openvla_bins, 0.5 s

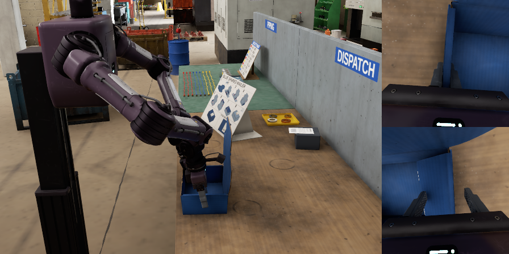R 47 246 1385, 21 89 39, -1 40 -91, 76. L 46 210 1603, 46 84 30, -2 35 -94, 9. Base. Camera 759, -4 -94 -34

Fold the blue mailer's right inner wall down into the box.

126 144 123 115 148 81 85 128 128 128 128 128 128 19 128 128 128
